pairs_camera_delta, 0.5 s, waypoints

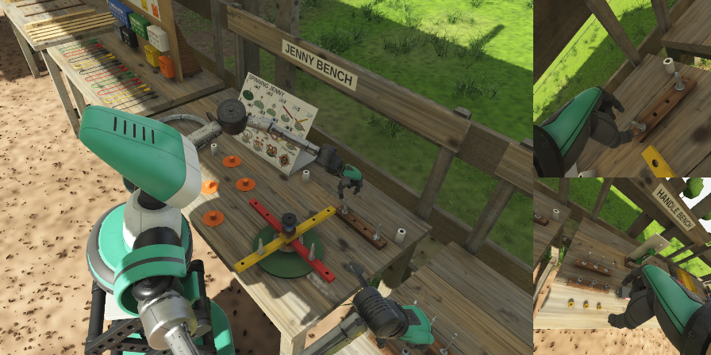R 278 339 815, 0 74 67, 95 -21 23, 42, tips 15 7 125, 15 86 125, 6 43 74, -10 41 65, -21 39 59. L 290 57 1365, 1 73 68, -93 26 -27, 24, tips 15 -20 125, 15 -74 126, 6 -43 74, -10 -41 66, -21 -39 59. Base. Camera 1081, 0 -74 -67

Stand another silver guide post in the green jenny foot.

R: position x=+0 y=+0 z=+0 grip=-1 thumb thumb_x=+0 thumb_y=+0 thumb_z=+0 index index_x=+0 index_y=+0 index_z=+0 middle middle_x=+0 middle_y=+0 middle_z=+0 ring ring_x=+0 ring_y=+0 ring_z=+0 little little_x=+0 little_y=+0 little_z=+0 | L: position x=+0 y=+5 z=+4 rotation rx=+0.0 ry=+0.2 rz=-0.3 grip=-1 thumb thumb_x=+0 thumb_y=+0 thumb_z=+0 index index_x=+0 index_y=+0 index_z=+0 middle middle_x=+0 middle_y=+0 middle_z=+0 ring ring_x=+0 ring_y=+0 ring_z=+0 little little_x=-1 little_y=+0 little_z=+0
